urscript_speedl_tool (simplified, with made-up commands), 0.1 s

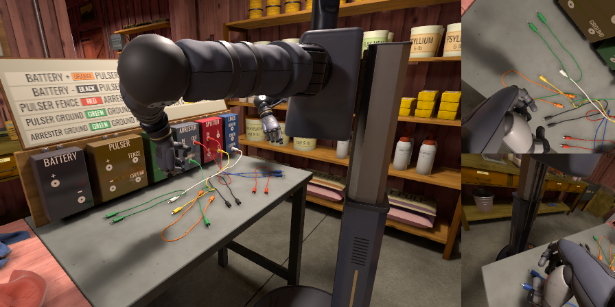R 220 331 1135, 33 95 0, 1 0 -100, 11, tips 17 29 106, 17 66 108, 6 44 75, -10 40 66, -21 39 60. L -146 278 760, 59 48 65, 43 -87 25, 17, tips 17 -25 107, 17 -69 108, 7 -44 75, -10 -41 66, -21 -39 59. Base. Camera 471, -1 31 95, 100 2 0

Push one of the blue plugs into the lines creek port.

right: speedl(in_tool([0.000, 0.000, 0.000, 0.00, 0.00, 0.00]), a=5)
right: rq_move(226)
right: set_thumb([0.000, 0.000, 0.000])
right: set_index([0.000, 0.000, 0.000])
right: set_middle([0.000, 0.000, 0.000])
right: set_ring([0.000, 0.000, 0.000])
right: set_little([0.000, 0.000, 0.000])
left: speedl(in_tool([0.000, 0.000, 0.000, 0.00, 0.00, 0.00]), a=5)
left: rq_move(211)
left: set_thumb([0.000, 0.000, 0.000])
left: set_index([0.000, 0.000, 0.000])
left: set_middle([0.000, 0.000, 0.000])
left: set_ring([0.000, 0.000, 0.000])
left: set_little([0.000, 0.000, 0.000])
set_base([0.000, 0.000, 0.25])
